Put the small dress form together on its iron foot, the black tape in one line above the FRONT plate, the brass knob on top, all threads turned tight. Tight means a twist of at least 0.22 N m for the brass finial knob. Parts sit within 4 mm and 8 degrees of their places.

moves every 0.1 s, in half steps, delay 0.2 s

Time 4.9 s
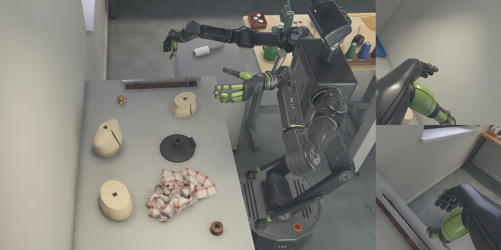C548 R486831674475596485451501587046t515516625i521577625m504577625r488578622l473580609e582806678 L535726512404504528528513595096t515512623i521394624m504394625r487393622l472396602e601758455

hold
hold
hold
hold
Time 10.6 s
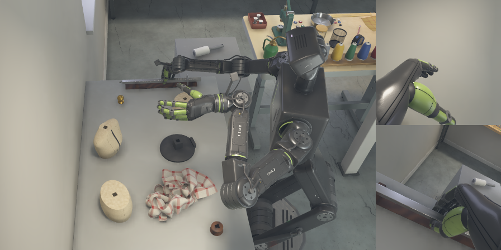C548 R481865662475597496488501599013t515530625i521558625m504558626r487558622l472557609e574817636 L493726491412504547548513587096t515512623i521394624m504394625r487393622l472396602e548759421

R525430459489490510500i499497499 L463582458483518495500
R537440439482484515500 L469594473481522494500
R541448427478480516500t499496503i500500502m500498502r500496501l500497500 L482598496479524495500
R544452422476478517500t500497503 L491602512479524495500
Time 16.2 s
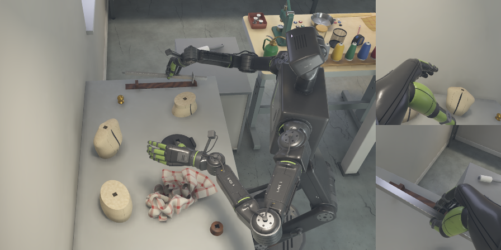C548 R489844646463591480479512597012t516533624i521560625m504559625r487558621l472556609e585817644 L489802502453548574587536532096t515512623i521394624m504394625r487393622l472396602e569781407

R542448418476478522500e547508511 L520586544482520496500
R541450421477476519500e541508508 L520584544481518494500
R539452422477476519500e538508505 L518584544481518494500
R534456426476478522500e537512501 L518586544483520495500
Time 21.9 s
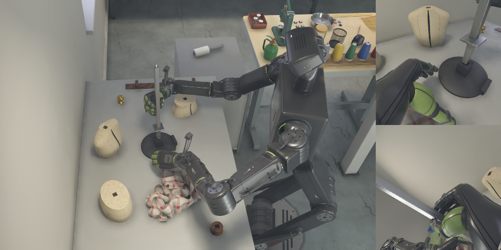C548 R478810558531476408405493469012t515532624i521559626m504559625r487557621l471556610e562825607 L492858531508582557599500486096t515512623i521394624m504394625r487393622l472396602e537787435

hold
R503504501t503514496r500500501
R503512503
hold
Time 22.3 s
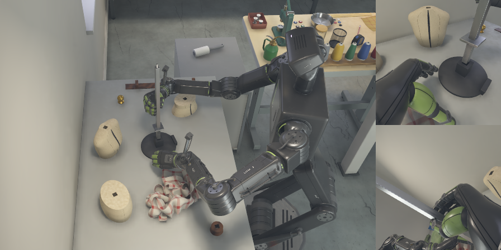C548 R478810558532477408405493468012t515532624i521559626m504559625r487557621l471556610e561825607 L492858531508582557599500486096t515512623i521394624m504394625r487393622l472396602e537787435

R504500500r501497499
hold
hold
hold
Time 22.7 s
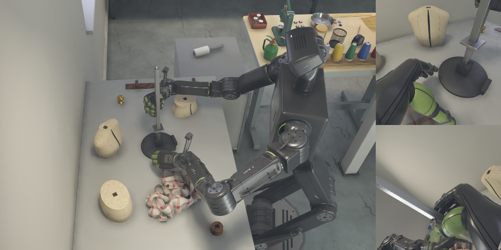C548 R478813558532477408405493469012t515532624i521559626m504559625r487557622l471556610e561825607 L492858531508582557599500486096t515512623i521394624m504394625r487393622l472396602e537787435

hold
R504494499
R504492499
Rl501500499
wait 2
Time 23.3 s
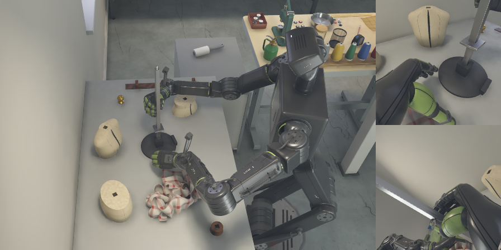C548 R478812558532477408405493468012t515532624i521559626m504559625r488557622l471556610e561825607 L492858531508582557599500486096t515512623i521394624m504394625r487393622l472396602e537786435

R504508500500496500500
R506522498501494502500
R503532497
R503534497
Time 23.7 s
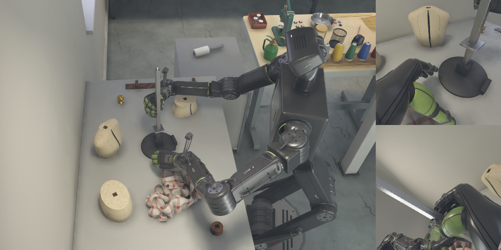C548 R479814558534477409406493467012t515532624i521559626m504559625r488557622l472556609e561824606 L492858531508582557599500486096t515512623i521394624m504394625r487393622l472396602e537786435

R504528500
R504518500
hold
hold
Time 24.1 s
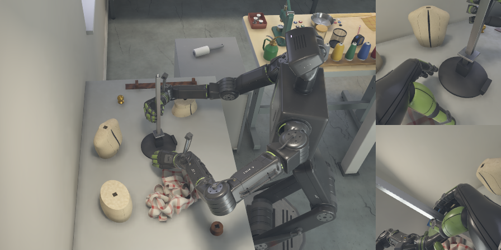C548 R479822558535477409406493466012t515532624i521559626m504559625r488557622l472556609e559823604 L492858531508582557599500486096t515512623i521394624m504394625r487393622l472396602e537787435

hold
R503498501t503512497i499495498m500499499r500499500
Rt499495502i500516501m500511501r499504501l500501501
Rt502465501i502545496m500537500r498522502l498511502
Rt503440489i502563485m500556492r496551495l494537498
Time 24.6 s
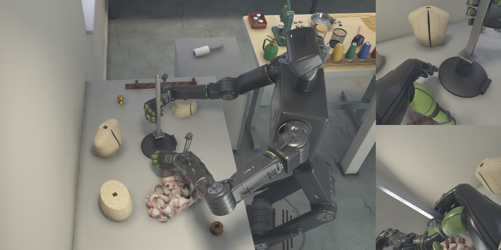C548 R479822558535477409406493466012t516532624i521560626m504559625r488557622l472556609e558822604 L492858531508582557599500486096t515512623i521394624m504394625r487393622l472396602e537787435

Rt500442483i499554481m500555485r500559488l495556485
Rt499462481i498530484r502548483l498553476
Rt497484489l502531479
Rm500508494l502514486
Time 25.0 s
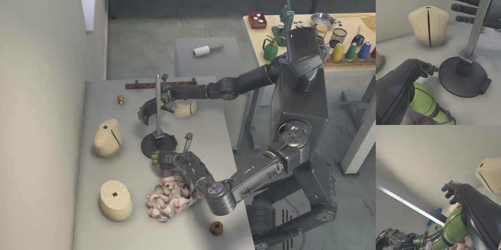C548 R479822557535477409406493466096t517475615i522624612m504618616r485611617l466602604e558822604 L492858531508582557599500486096t515512623i521394624m504394625r487393622l472396602e537787435

Rt500498497i500501499r500506495l502506493
Rr500504497
hold
Li500499500
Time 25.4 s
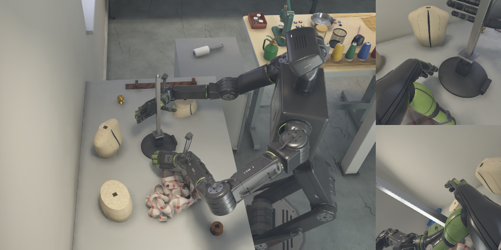C548 R479822557535477409406493466096t515464607i521629607m504629608r487629606l469624584e558822604 L492858531508582557599500486096t515512623i521394624m504394625r487393622l472396602e537787435

Lt500505499i500494498m500497499r500499500
Lt499512494i500487493m500490494r500494497l500497498
Lt499518489i500482488m500486491r500488492l500493495
Lt502519487i500482486m500480485r500480486l498485488
Lt501513489i500490491r500485489l498484486
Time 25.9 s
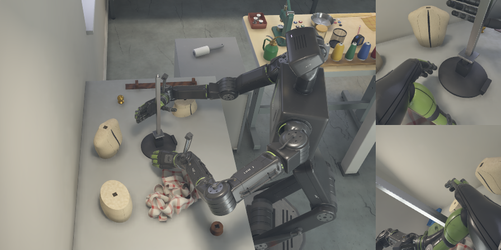C548 R479822558535477409406493466096t515464606i521630607m503630608r487630605l469625584e558822604 L492858531508582557599500486096t515519620i521386620m504388622r487390620l472395602e537787435

Lt500507492i500493493
Lm500496497r500494495
Lr500496496l499496495
R505496507500502500500 L499492498500498500500t500499501i500500501m500501500r500500499l500499499
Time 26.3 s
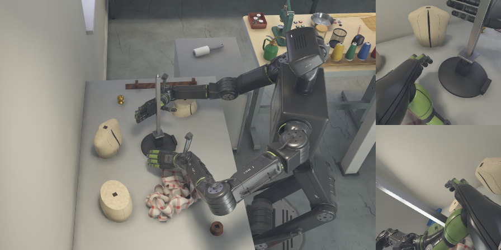C548 R479822558535477409406493466096t515464606i521630607m503630608r487630605l469625584e558822604 L492858531508582557599500486096t515536607i521372608m504371609r487373608l470378588e537786435

R513492529500512500500 L493472488500492500500t500494505i500503503m500503502r500502502
R526488554502522499500 L485452476501484502500t500499501i500500501m500501500r500502502e503468486
R540484575506528500500 L475434467501476502500t500493505i500504503m500502502e508462480
R547482583513530500500e592538571 L467428457502472499500t500501500i500501501m500499500e513462476
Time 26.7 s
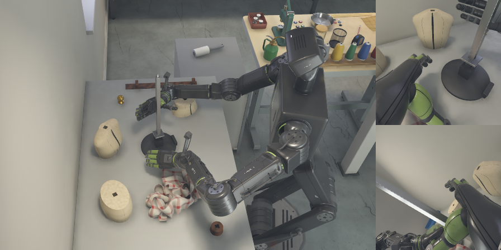C548 R480822562529478407404493472096t515464606i521630607m503630608r487630605l469625584e562825606 L490855529505582558600500491096t515534609i521372609m504372609r487371606l470377586e537785434

R551484575522524496500 L461432446502470499500t500495503i500505502m500502501
R555486563530518493500 L456442437500472500500t500502499i500500499m500500501
R555486557532516495500 L452454432500474500500t500502499
R554488555534514494500 L449464425503474501500t500503498e518476479
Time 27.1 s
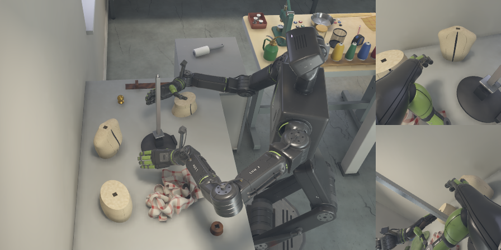C548 R489819578510490401400497491096t515464606i521630607m503630608r487630605l469625584e582834621 L482840518493581558599500512096t515531611i521375611m504372610r487372607l470377586e540777428

R554490555534514494500 L448476423503476501500i500499500e517482481
R554490555534514494500 L448488421500478500500
R553488553534514494500 L448498421500482500500
R550488550532512495500 L447504419500484500500
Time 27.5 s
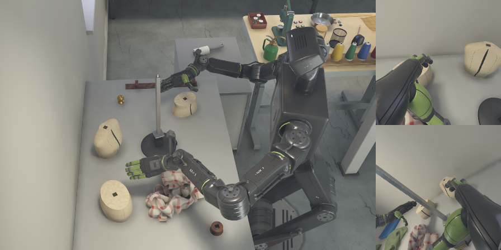C548 R500818591497517401400503503096t515464606i521630607m503630608r487630605l469625584e598829639 L469834502482580557595500531096t515533609i521373609m504372611r487372607l470377586e545772423

R543492542528510494500 L449510419500484500500
R531494531520508497500 L449510419501482502500e498498501
R516496515510504498500 L447510419501482502500
L450508427500484500500
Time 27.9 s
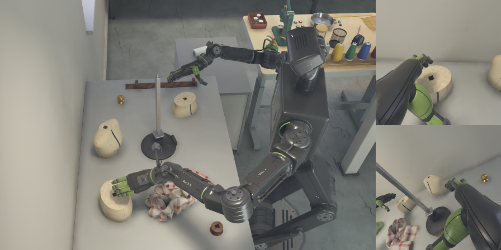C548 R510817601490539408401505514096t515464606i521630607m503630608r487630605l469625584e612817652 L457835484475580554590500543096t515533609i521373610m504372611r487372607l470377586e547773421

L460508438500488500500
L473504455501492502500
L487500475501494502500
hold
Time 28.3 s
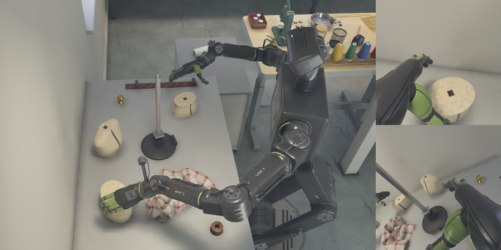C548 R511817602489541409401506515096t515464606i521630607m503630608r487630605l469625584e614814654 L446838469469580552586499552096t515533609i521373610m504372611r487372607l470377586e546772422

hold
hold
hold
hold
hold
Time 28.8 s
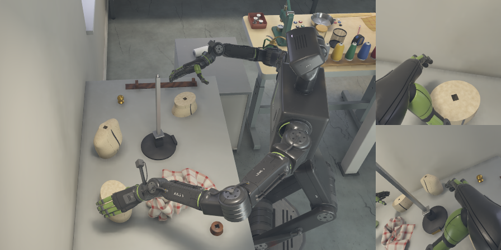C548 R511817602489541409401506515096t515464606i521630607m503630608r487630605l469625584e614814654 L445838467468580551585500553096t515533609i521373610m504372611r487372607l470377586e546773422

R502498499
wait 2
L499514509t500498502m500501500r500503502l501502502
L494534517500502500500t500497503i500501501m500503501r500506505l502505505
L488550526t500498502i500504503m500506504r500504504l501504504
L488556530t500496503i500504504r500504504l501503503
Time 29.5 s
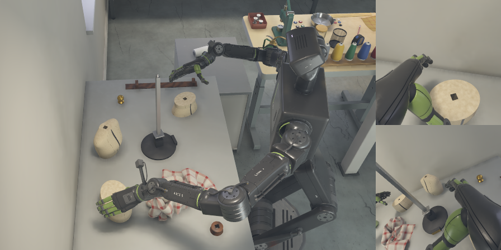C548 R511817602489541409401506515096t515464606i521630607m503630608r487630605l469625584e614814654 L445840469468580551585500553096t515533610i521373610m504373611r487373608l470378588e545774423

L487550528i500504504m500504504r500505503l500502502e474528535
R502498499 L489542523498500501500t500497502i500504503m500504503r500504503l500503503
L492530518t500498502i500505504m500503503l500502502
L495520515500500500500t500495503i500510506m500508506r500507505l500507506
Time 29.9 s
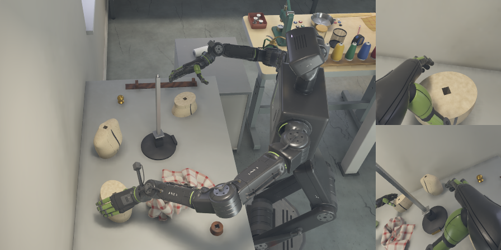C548 R511817602489541409401506515096t515464606i521630607m503630608r487630605l469625584e614814654 L441852475469580552585500552096t515529613i521378614m504378615r487380613l471383592e540780429

L496510508t500498503i500512508m500512508r500513507l500510508
L500504504t500505497i500513507m500513507r500513507l500511508
Li500512506m500513504r500512504l501510507
Lt500496501i500503500m500500499r500499500l501504502
